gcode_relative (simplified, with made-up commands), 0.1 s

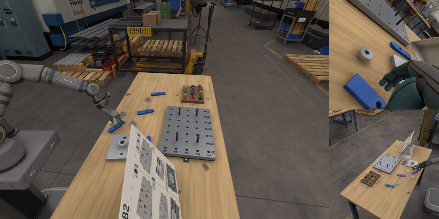R 494 225 27, 0 0 -100, 83 -55 0, 43, tips 13 12 104, 17 67 106, 4 67 105. Base. Camera 770 -432 633, -1 79 -61, 100 0 -1

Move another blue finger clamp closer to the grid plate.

G91 G1 X-0.5 Y0.3 Z-3.3 A0.0 B0.0 C0.0 S43.2
